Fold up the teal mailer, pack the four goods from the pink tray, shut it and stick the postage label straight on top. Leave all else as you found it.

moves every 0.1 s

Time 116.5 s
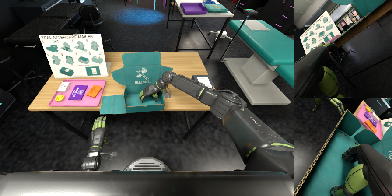C554 R506652355498600501400498495080t515499624i521595626m504594626r488595622l472596607e577586304 L435675314495581558507559419096t515536606i521370607m504370609r487369604l470377585e443617199 E500554

L498494524
Rm499507501 L499487516
Rt500499501m500506500 L500478507t500496504i500507506m501506505r500506505l502506507
L501470504t500488510i500513511m501512510r500512510l502511511
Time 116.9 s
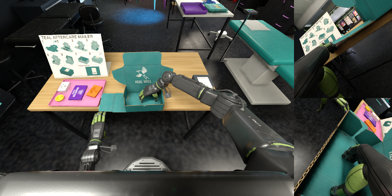C554 R507652355499600501400499495081t515500625i521595626m502596625r488595622l472596607e578586304 L435668320495581559508559419096t515534609i521374611m504375612r487373607l471381590e444619202 E500554

Rt499499500m501505500 L501466504t500488509i500513510m501511509r500512509l501512511
Rm501503500 L502463505t500491506i500515509m500511508r500512509l500511509
Rt500507500i500496500m501498500 L505461506t500494503i500508504m500510506r500511508
Rt501515501i500492501m501494501 L512457505t500496502i500505503m500504503r500507504
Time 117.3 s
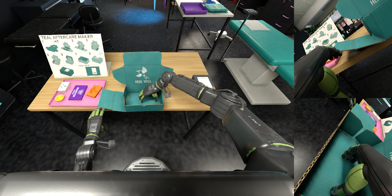C554 R506652355499600501400499496081t515500625i521594626m502597625r488595622l472596607e577586304 L437652322495581558508558419096t515522618i521392622m504391623r487388619l472394601e446618200 E500554

Rt501519501i500490501m502492501 L520455504t500496502i500502501m500503502r500506503e517500499
Rt501515501i500493501m501493501 L529457503t500495503i500501501r500503501e517500501
Rt500508500i500497500m501496500 L535462503t500495503e517501503
Rt500503500i500499500m500499500 L539469504t500488503i500507502m500506501e518501505
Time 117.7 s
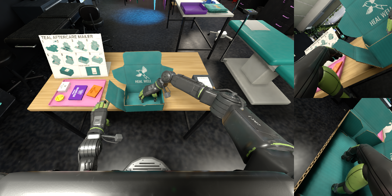C554 R506651355500600501400500495071t515506625i521590626m504593625r488595622l472596607e577586304 L450635323494581558508558419096t515515621i520395624m504392624r488392621l472394601e454618201 E500554

Rt500501500i500501500 L540476504500501500500t500471504i500516504m500510502e517501507
Rt500499500 L538483503498501500500t501469503i500515503m500509501e513502508
Rt500497500i500502500m500500501 L531489502497501500500t500510499i501489497m500495499e508503509
Rm500501500 L518494502i502482496e503503506
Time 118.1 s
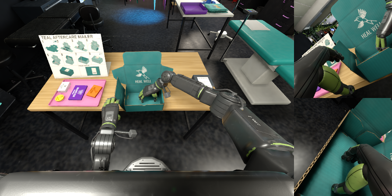C554 R506651355500600501400500495071t515506625i521590626m503593625r488595622l472596607e577586304 L464629324495582556507557418074t515493626i520405627m504402626r488392621l472394601e460619204 E500554

Rt500496499i500503499 L506498501499500500500i501487497m500489499e499502503
Lm500493499e498501501
Rt501495499 Li500501500m500495499
Ri500503500
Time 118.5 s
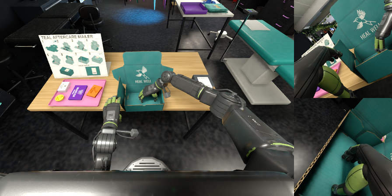C554 R506651355500600501400500495073t515505624i521593625m503593625r488595622l472596607e577586304 L465628324494583556508556417096t515513623i521393624m504390624r488392621l472394601e460619205 E500554

hold
Lm501500500
L500500500
Lm501501500
Rt500496500 Lm500501500
Lm500502501
hold
L503499502498504500500m501502501e481506508
